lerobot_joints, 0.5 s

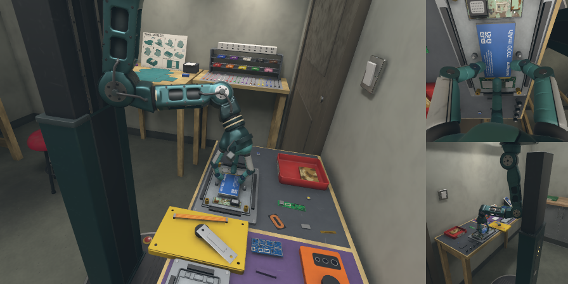R joints -18 -18 112 -31 -68 -125, 326 25 880, 1 2 -100, -85 53 0, 39, tips 0 -32 152, 31 18 152, -13 8 146. Torso joints 829. Base. Camera 360 -562 1305, -15 87 -48, 98 20 6
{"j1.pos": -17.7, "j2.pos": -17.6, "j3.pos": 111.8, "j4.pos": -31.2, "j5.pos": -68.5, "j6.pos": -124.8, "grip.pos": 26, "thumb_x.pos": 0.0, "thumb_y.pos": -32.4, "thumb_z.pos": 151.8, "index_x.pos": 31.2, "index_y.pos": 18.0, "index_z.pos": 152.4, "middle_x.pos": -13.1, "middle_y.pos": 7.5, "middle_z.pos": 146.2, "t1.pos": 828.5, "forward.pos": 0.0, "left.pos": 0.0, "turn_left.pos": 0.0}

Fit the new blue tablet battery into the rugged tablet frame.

{"j1.pos": -17.3, "j2.pos": -17.6, "j3.pos": 110.6, "j4.pos": -31.0, "j5.pos": -67.3, "j6.pos": -124.6, "grip.pos": 16, "thumb_x.pos": 0.0, "thumb_y.pos": -20.0, "thumb_z.pos": 147.5, "index_x.pos": 13.8, "index_y.pos": 8.1, "index_z.pos": 145.9, "middle_x.pos": -13.5, "middle_y.pos": 7.8, "middle_z.pos": 146.7, "t1.pos": 828.6, "forward.pos": 0.0, "left.pos": 0.0, "turn_left.pos": 0.0}
